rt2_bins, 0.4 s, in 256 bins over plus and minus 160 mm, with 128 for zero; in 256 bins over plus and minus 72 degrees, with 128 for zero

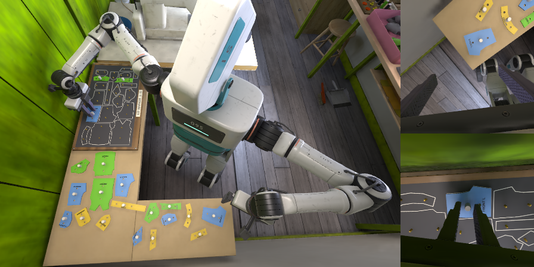R 204 -571 44, 0 0 -100, -95 -30 1, 26. L 300 279 200, 0 0 -100, 0 -100 0, 128. Base. Camera 426 100 958, -39 -12 -91, -46 88 9

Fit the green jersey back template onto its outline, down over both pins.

0 163 161 146 128 128 128 203 128 128 128 128 128 128 0 128 128 128
